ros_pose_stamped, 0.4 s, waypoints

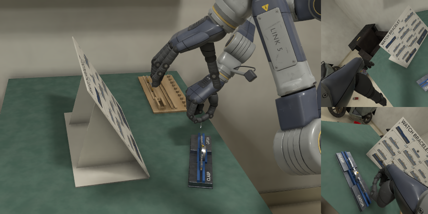R 419 16 89, 2 -3 -100, 82 57 0, 0, tips 17 39 106, 20 51 108, 6 43 69, -10 41 60, -21 40 54. L 437 322 341, 0 0 -100, -100 0 0, 96, tips 15 12 123, 21 -106 124, 4 -106 125, -13 -107 122, -28 -104 102. Base. Camera 370 1132 676, 13 -89 -44, -99 -16 3
right_pose: {position: {x: 0.4191, y: 0.0164, z: 0.0894}, orientation: {x: 0.465, y: 0.885, z: -0.007, w: 0.014}}
right_gripper: {position: 0.0000}
right_thumb: {thumb_x: 0.0175, thumb_y: 0.0387, thumb_z: 0.1059}
right_index: {index_x: 0.0199, index_y: 0.0511, index_z: 0.1077}
right_middle: {middle_x: 0.0062, middle_y: 0.0434, middle_z: 0.0685}
right_ring: {ring_x: -0.0097, ring_y: 0.0410, ring_z: 0.0603}
right_little: {little_x: -0.0215, little_y: 0.0403, little_z: 0.0544}
left_pose: {position: {x: 0.4372, y: 0.3220, z: 0.3412}, orientation: {x: 0.707, y: -0.707, z: 0.001, w: 0.000}}
left_gripper: {position: 0.0960}
left_thumb: {thumb_x: 0.0150, thumb_y: 0.0120, thumb_z: 0.1231}
left_index: {index_x: 0.0211, index_y: -0.1057, index_z: 0.1242}
left_middle: {middle_x: 0.0040, middle_y: -0.1062, middle_z: 0.1253}
left_ring: {ring_x: -0.0125, ring_y: -0.1069, ring_z: 0.1215}
left_little: {little_x: -0.0281, little_y: -0.1044, little_z: 0.1022}
base: {forward: 0.0000, left: 0.0000, turn_left: 0.000}

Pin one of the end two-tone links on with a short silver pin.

right_pose: {position: {x: 0.4185, y: 0.0179, z: 0.0888}, orientation: {x: 0.464, y: 0.886, z: -0.007, w: 0.015}}
right_thumb: {thumb_x: 0.0186, thumb_y: 0.0419, thumb_z: 0.1041}
right_index: {index_x: 0.0194, index_y: 0.0483, index_z: 0.1063}
right_middle: {middle_x: 0.0062, middle_y: 0.0434, middle_z: 0.0690}
right_ring: {ring_x: -0.0098, ring_y: 0.0412, ring_z: 0.0602}
right_little: {little_x: -0.0211, little_y: 0.0402, little_z: 0.0548}
left_pose: {position: {x: 0.4372, y: 0.3215, z: 0.3414}, orientation: {x: 0.707, y: -0.707, z: 0.001, w: 0.000}}
base: {forward: 0.0001, left: 0.0000, turn_left: 0.000}
